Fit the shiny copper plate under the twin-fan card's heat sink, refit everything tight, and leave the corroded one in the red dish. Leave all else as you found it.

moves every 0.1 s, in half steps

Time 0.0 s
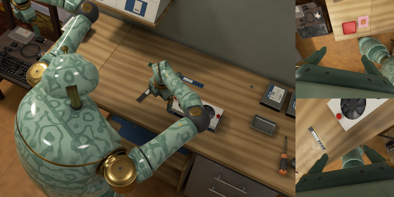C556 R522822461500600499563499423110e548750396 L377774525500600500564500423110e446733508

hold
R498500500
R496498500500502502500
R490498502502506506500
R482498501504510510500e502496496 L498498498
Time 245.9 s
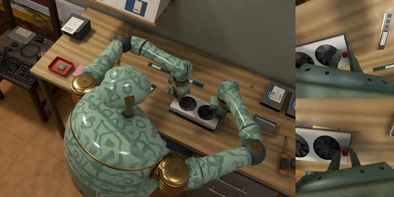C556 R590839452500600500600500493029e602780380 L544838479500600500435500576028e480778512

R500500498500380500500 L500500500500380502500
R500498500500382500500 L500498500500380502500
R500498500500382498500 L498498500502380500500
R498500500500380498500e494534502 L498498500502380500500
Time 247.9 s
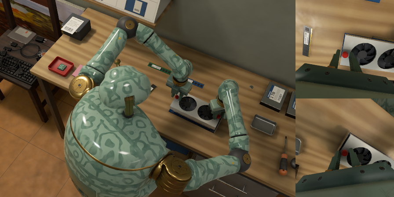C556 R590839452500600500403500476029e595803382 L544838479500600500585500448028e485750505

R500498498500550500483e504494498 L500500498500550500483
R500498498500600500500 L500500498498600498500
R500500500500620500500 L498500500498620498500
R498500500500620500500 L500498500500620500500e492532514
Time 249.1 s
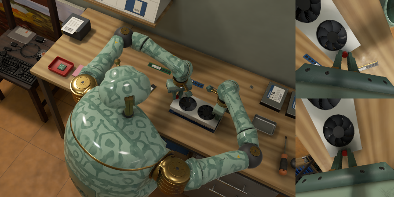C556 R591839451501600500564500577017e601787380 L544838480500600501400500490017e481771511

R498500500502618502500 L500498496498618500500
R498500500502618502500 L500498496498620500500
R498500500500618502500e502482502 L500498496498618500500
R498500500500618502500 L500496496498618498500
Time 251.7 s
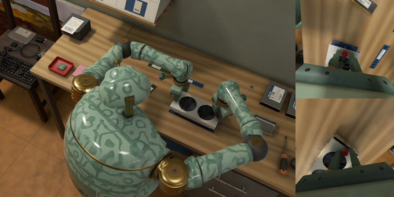C556 R590839452500600500547500412029e602773381 L544838479500600500529500596029e480788511

R498498498500380500500 L498500500500382500500
R498498500500382500500 L498500500500382502500
R500498500500382498500 L498500500500380502500
R500500500500382498500 L500500498500382500500
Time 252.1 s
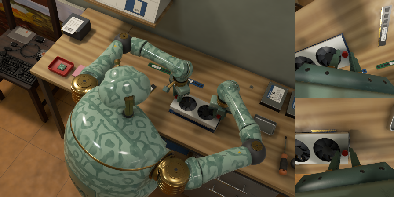C556 R590839452500600500598500481029e602779380 L544838479500600500444500583029e480781512

R500500498500380500500 L500498498500380500500
R500500500500382500500 L498498500500380502500
R500498500500380498500 L498498500502380502500
R498498500500380498500 L498498500502380500500
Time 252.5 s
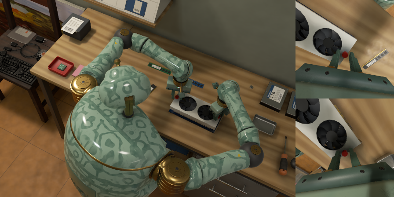C556 R590839452500600500576500565029e602784380 L544838479500600500400500508029e481774512

R498498498500380500500 L498498500500382500500
R498500500500380500500 L498500500500382502500
R500500500500382498500 L500500498500382502500
R500500500500380498500 L500498500502380500500
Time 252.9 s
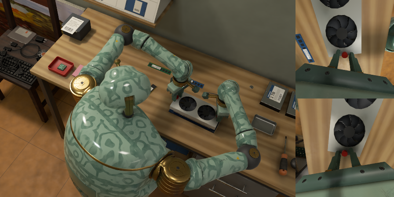C556 R590839452500600500496500600029e600790380 L544838479500600500432500427029e482767511

R500498498500382498500e490532502 L498498500502382500500
R500498498500382498500 L498498500500382500500
R498500500500382500500 L498498500500380502500
R498500500500382500500 L498500500500380502500
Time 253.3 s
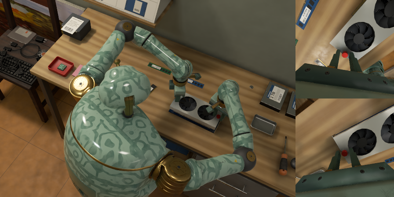C556 R590839452500600500420500560029e598796380 L544838479500600500514500401029e483759509

R500498500500382498500 L500500498500382500500
R500498500500380498500 L500498498502380500500
R500498500500388498500e486530508 L498498500502388500500
R498500498500430500500 L498498500500432500500
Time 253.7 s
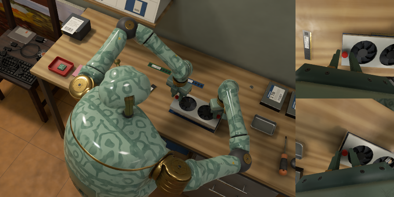C556 R590839452500600500402500481029e596802381 L544838479500600500583500444029e485752506

R498500498500476500500 L498498500500476500500
R500498500
hold
R500498500500508500483 L500500500500510500483
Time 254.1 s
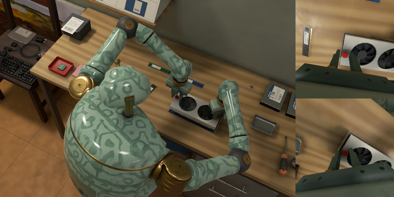C556 R590839452500600500403500477028e595803382 L544838479500600500585500447029e485751505

R498498500500550500500 L500500500498550500500
R500498498500596500500 L500498498498594500500
R500498498500616500500 L500498500500616498500
R500498498500618500500e510476496 L500498498500620498500
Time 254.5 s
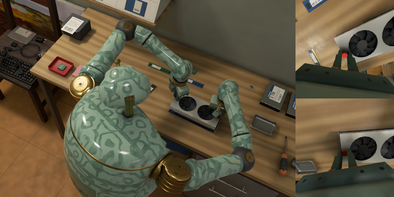C556 R590839452500600500411500545017e598798381 L544838479500600500531500405017e484757508

R498498498500618500500 L500498498498618500500
R498498498500618500500 L500498498498618500500
R498498500500620502500 L500498498498620498500
R498498500502620502500 L500498498498620498500
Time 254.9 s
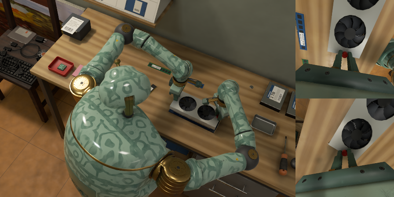C556 R590839451500600500480500598017e600792380 L544838479500600500445500417017e482765510

R498498500502618500500 L500498498498618500500
R498498500500618500500 L500498498498616500500
R498498500500618502500e504480500 L500498498498618498500e496526504
R498498500500618502500 L500498498498618498500
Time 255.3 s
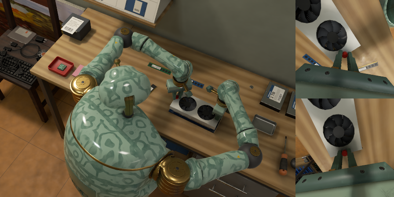C556 R590839451500600500564500577017e601787380 L544838479500600500400500491017e481771511

R498498500500620500500 L500498498498620498500
R498498500500618500500 L502496498498618498500
R498498500502618500500 L502496498498618498500
R498498500502616500500 L502496496498618498500
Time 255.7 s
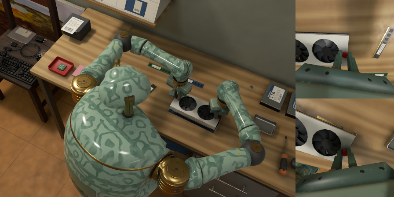C556 R590839451500600500600500498017e602781380 L544838480499600500431500572017e480778512

R498498500502618502500 L502496496498620498500
R498498500502618502500 L502496496498618498500
R498500500500618502500 L502496496498618498500
R498500500500620502500 L502496496498620498500
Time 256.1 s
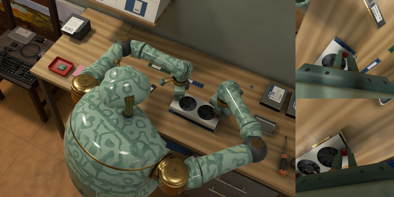C556 R590839451500600500561500421017e602775380 L544838480499600500513500599017e480785511

R498500500500618500500 L502496496498618498500
R498500500500610500500 L502496496498610498500
R498498500502570500500 L502496496498570498500
R498498500500526500500 L502496496498526498500
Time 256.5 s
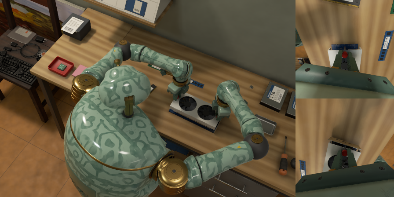C556 R590839451500600500501500400017e602770381 L544838480499600501570500572017e479791510

hold
hold
R498498500500448500512 L502496496500450500512
R498498500500398500500 L502496496500400500500
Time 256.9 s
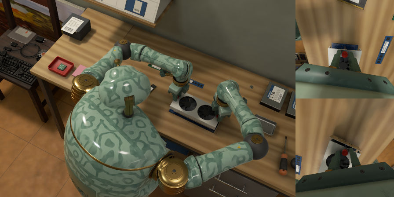C556 R590839452500600500527500404029e602771381 L544838480500600501550500586029e480790510

R500500498500382500500 L500498496500382500500
R500500498500382500500 L498500498500380500500
R500498500500382500500 L498498500500382500500
R500498500500380498500 L498498500500380500500
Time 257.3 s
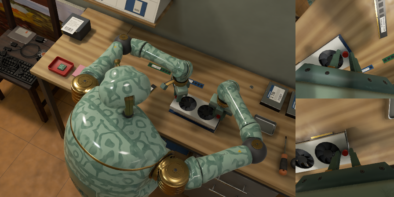C556 R590839452500600500592500460029e602777380 L544838479500600500464500593029e480783511

R500500498500380498500 L498498498500380500500
R500500498500382500500 L498498498500382500500
R500498498500384500500 L500500500500382502500
R500498500500382498500 L500500500500382502500
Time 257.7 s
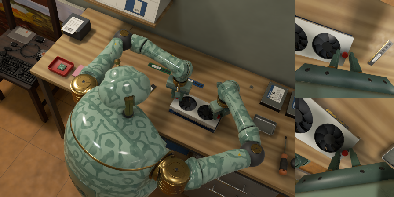C556 R590839451500600500588500547029e602782380 L544838479500600500404500529029e480776512

R500500500500382498500e494534500 L498498500500384502500
R500500500500382498500 L498498500502382502500
R498500498500382498500 L498498500502380500500
R498498498500382500500 L498498498500382500500
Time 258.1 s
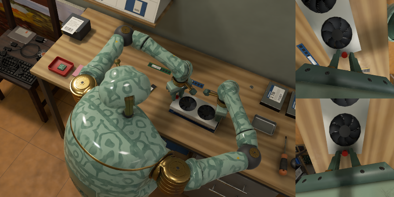C556 R590839451500600500519500598029e601789380 L544838479500600500417500444029e481768511

R498498500500382500500 L498498500500382500500
R500500500500380498500 L500500500500382502500
R500500500500380498500 L500500500500380502500
R500498500500382498500 L498498500502382502500
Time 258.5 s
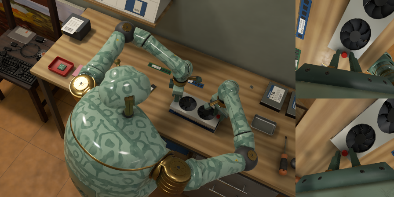C556 R590839452500600500434500575029e599794380 L544838479500600500493500400029e483761510

R498498500500382498500e488532504 L498498500502382500500
R498500498500382500500 L498498498500382500500
R500500498500380500500 L498498498500380500500
R500498500500390498500 L500498500502390500500
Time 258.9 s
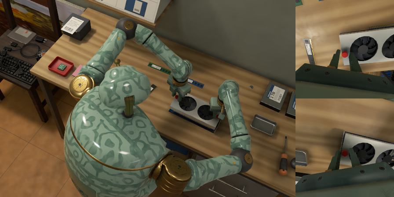C556 R590839451500600500400500497029e596801381 L544838479500600500573500431029e484753507

R498498500500434498500 L500500500500432500500
R500500500500476500500
R500500500500496500500
hold
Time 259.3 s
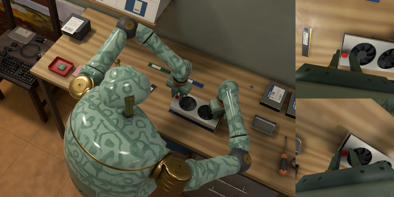C556 R590839452500600500403500476029e595802381 L544838479500600500585500447029e485751506

R498498498500508500479 L498498498500508500479
R500498498500550500500 L498498498500550500500
R500498500500596500500e510482496 L500498500500596500500
R500498500500616500500 L500500500500616500500
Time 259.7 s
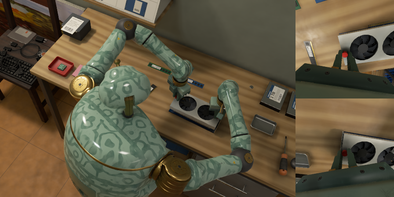C556 R590839451500600500403500524016e597800381 L544838479500600500551500414016e484755507

R500498500500618500500 L500498498498618500500
R500498500500620502500 L500498498498620500500
R498498500502618502500 L502498498498618498500
R498498500502620500500e506478496 L502498498498618498500
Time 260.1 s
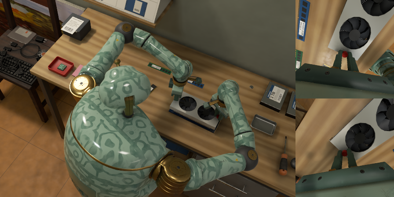C556 R590839451500600500458500591016e599794380 L544838480499600501465500406016e482763510

R498498500500620500500 L502498496498620498500
R498498500500618500500 L502498496498618498500
R498498500502620500500 L502498496496620498500
R498498500502618502500 L502498496496620500500
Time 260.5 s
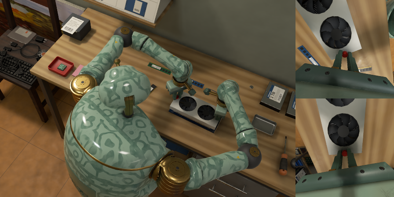C556 R590839451500600500544500590016e601788380 L544838480500600500405500468016e481770511

R498498500502618502500 L500498496498618500500
R498498500502620500500 L500498494498620498500
R498498500500618500500 L500498496498620498500
R498498500500618500500 L500498496498618498500
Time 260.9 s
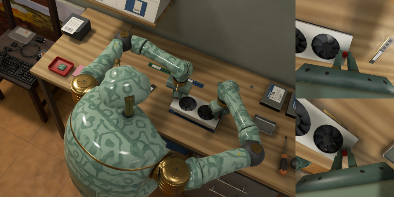C556 R590839451500600500598500522016e602782380 L544838480500600501416499555016e480777512

R498498500500620500500 L500498496498620500500
R498498500502620500500e502482500 L500496496498620500500
R498498500502618502500 L500496496498618498500
R498498500502618502500 L500496496498618498500
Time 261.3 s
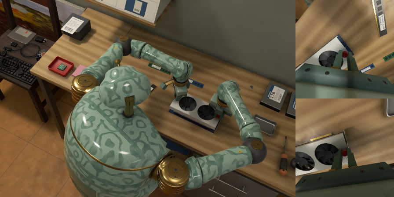C556 R591839451500600500578500437016e602777380 L544838479500600501490499600016e480784511

R498498500500620500500 L500496498498620500500
R498498500500620500500 L500496498498620500500
R498500500502610500500 L500496498498610498500
R498498500502570500500 L500496496498570498500
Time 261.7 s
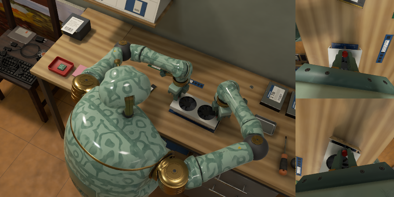C556 R591839452501600500507500400017e602771381 L544838480500600500566499575017e479791510

R498498500500526502500 L498496496498526500500
R498498500 L498498498
hold
R498498500502500498540 L498498498500500500540
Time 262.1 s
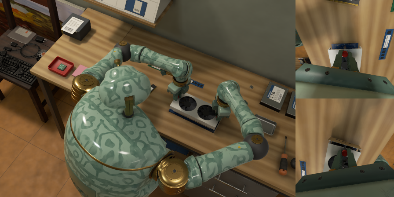C556 R590839452500600500501500400016e602770381 L544838479500600500570500571016e479792510

R498498500502500498540 L498498498500500500540
R498498498500500500540 L498498498500500500540
R500500498500500500521 L500498500500500502521
R500500500500500500500
